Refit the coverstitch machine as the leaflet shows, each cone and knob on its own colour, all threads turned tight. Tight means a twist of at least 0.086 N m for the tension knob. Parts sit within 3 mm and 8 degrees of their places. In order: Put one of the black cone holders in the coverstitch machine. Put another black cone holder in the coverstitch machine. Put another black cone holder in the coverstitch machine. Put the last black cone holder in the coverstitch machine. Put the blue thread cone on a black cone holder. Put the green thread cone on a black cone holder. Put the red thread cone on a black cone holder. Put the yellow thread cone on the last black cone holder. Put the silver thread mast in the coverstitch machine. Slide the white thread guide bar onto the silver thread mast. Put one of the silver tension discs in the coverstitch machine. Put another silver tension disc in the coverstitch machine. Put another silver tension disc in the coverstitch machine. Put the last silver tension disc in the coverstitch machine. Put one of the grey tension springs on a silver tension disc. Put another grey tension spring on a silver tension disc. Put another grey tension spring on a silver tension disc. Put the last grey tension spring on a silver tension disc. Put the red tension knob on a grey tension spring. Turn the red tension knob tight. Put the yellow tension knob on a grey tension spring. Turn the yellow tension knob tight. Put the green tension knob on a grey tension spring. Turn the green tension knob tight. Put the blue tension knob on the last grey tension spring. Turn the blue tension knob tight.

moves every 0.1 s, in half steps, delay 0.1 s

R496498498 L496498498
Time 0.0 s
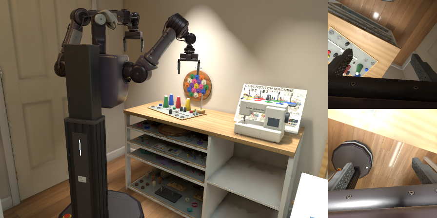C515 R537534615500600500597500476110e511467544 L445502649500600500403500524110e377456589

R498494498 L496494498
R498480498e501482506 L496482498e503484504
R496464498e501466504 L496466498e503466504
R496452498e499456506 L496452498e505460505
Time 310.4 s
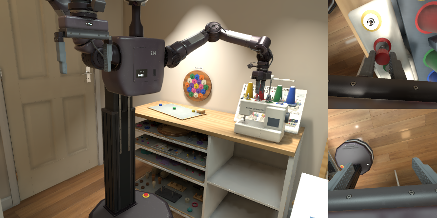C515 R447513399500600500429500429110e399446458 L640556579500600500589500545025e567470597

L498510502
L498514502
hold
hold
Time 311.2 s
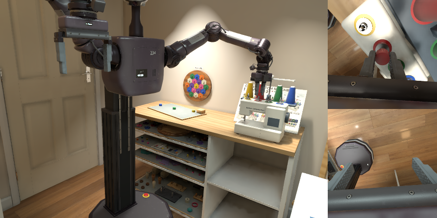C515 R446513399500600500429500429110e399446458 L640558579500600500600500503025e566467595

L498500502502602500500
L498500502502602500500
L498500502500604500500
L498500502500602500500
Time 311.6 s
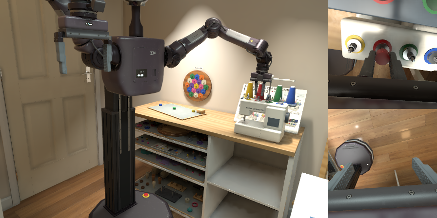C515 R446513399500600500429500430110e399446458 L640558579500600500572500431025e564463591

L498500502500602500500
L498500502500602500500
L498500502500602500500e498492482
L498500502500602500500e501498492
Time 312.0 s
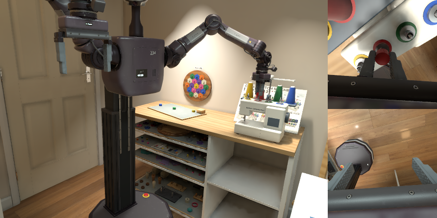C515 R446513399500600500429500430110e399446458 L640558580500600500502500400025e563460587

L498500500500602500500e502502498
L498500500500602500500e502504498
L500500500500602500500e502504496
L500500500500602500500e503502494
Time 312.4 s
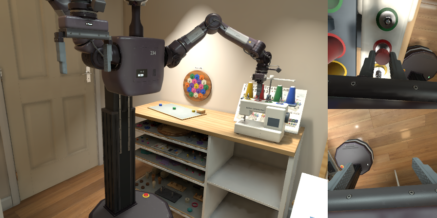C515 R446513399500600500429500429110e399446458 L640558580500600500423500436025e563459586

L500500500500602500500e502502496
L500500500500602500500e502504496
L500500500500602500500e500502496
L498500500500602500500e502502496
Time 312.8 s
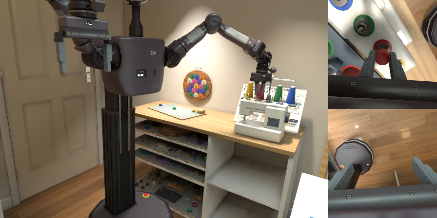C515 R446513399500600500429500429110e399446458 L640558580500600500400500509025e563459586

L498500500500602500500
L498500500500596500500
L498500500500560500500
hold
